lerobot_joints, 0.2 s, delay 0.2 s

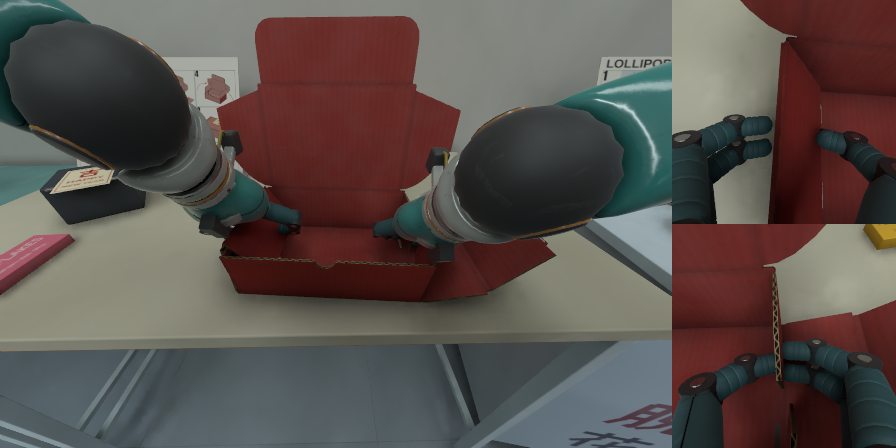R joints 75 47 -91 119 -161 81 16, 480 -115 23, 69 -2 -72, -3 -100 0, 0, tips 0 -10 129, 12 5 130, -12 5 130. L joints 92 50 -105 120 -146 66 20, 477 117 37, 58 -4 -81, -5 -100 2, 39, tips 0 38 132, 12 -18 131, -12 -18 131. Torso joints 475. Base. Head 0 35. Camera 195 0 244, 82 0 -57, 0 -100 0
{"right_j1.pos": 75.0, "right_j2.pos": 47.0, "right_j3.pos": -91.2, "right_j4.pos": 119.3, "right_j5.pos": -160.6, "right_j6.pos": 80.6, "right_j7.pos": 16.3, "right_grip.pos": 0, "right_thumb_x.pos": 0.0, "right_thumb_y.pos": -10.1, "right_thumb_z.pos": 129.4, "right_index_x.pos": 11.5, "right_index_y.pos": 4.6, "right_index_z.pos": 129.8, "right_middle_x.pos": -11.5, "right_middle_y.pos": 4.7, "right_middle_z.pos": 130.0, "left_j1.pos": 92.0, "left_j2.pos": 50.2, "left_j3.pos": -104.8, "left_j4.pos": 120.2, "left_j5.pos": -146.4, "left_j6.pos": 65.8, "left_j7.pos": 19.6, "left_grip.pos": 31, "left_thumb_x.pos": 0.0, "left_thumb_y.pos": 37.5, "left_thumb_z.pos": 131.7, "left_index_x.pos": 11.5, "left_index_y.pos": -18.0, "left_index_z.pos": 130.8, "left_middle_x.pos": -11.5, "left_middle_y.pos": -18.1, "left_middle_z.pos": 130.7, "t1.pos": 474.6, "forward.pos": 0.0, "left.pos": 0.0, "turn_left.pos": 0.0, "pan.pos": 0.0, "tilt.pos": 35.0}

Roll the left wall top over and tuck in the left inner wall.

{"right_j1.pos": 74.6, "right_j2.pos": 46.6, "right_j3.pos": -91.7, "right_j4.pos": 119.1, "right_j5.pos": -162.4, "right_j6.pos": 81.1, "right_j7.pos": 17.1, "right_grip.pos": 0, "right_thumb_x.pos": 0.0, "right_thumb_y.pos": 1.9, "right_thumb_z.pos": 123.0, "right_index_x.pos": 11.5, "right_index_y.pos": -4.7, "right_index_z.pos": 122.6, "right_middle_x.pos": -11.5, "right_middle_y.pos": -10.4, "right_middle_z.pos": 119.7, "left_j1.pos": 91.6, "left_j2.pos": 50.1, "left_j3.pos": -105.2, "left_j4.pos": 119.6, "left_j5.pos": -146.5, "left_j6.pos": 65.6, "left_j7.pos": 19.3, "left_grip.pos": 17, "left_thumb_x.pos": 0.0, "left_thumb_y.pos": 29.6, "left_thumb_z.pos": 129.8, "left_index_x.pos": 11.5, "left_index_y.pos": -19.0, "left_index_z.pos": 129.9, "left_middle_x.pos": -11.5, "left_middle_y.pos": -19.2, "left_middle_z.pos": 129.8, "t1.pos": 474.2, "forward.pos": 0.0, "left.pos": -0.1, "turn_left.pos": 0.0, "pan.pos": -0.1, "tilt.pos": 34.9}
